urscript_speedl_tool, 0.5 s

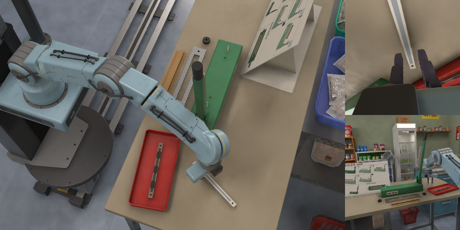R 75 1296 472, 0 100 1, -79 1 -61, 26. Base. Camera 1329, -3 89 46, 100 3 0

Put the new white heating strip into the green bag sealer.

speedl(in_tool([0.003, 0.008, 0.025, 0.00, 0.01, 0.01]), a=5)
rq_move(191)
set_base([0.000, 0.000, 0.000])
